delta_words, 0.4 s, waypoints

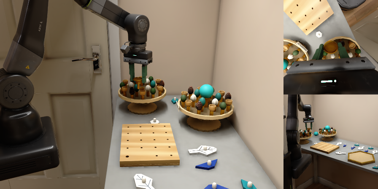R -18 361 1036, 0 100 0, -88 0 47, 44. Base. Camera 559, 0 39 92, 100 1 0

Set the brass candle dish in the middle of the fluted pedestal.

R right 15 down 1 away 130 tipaway 0 close 5 B500500500
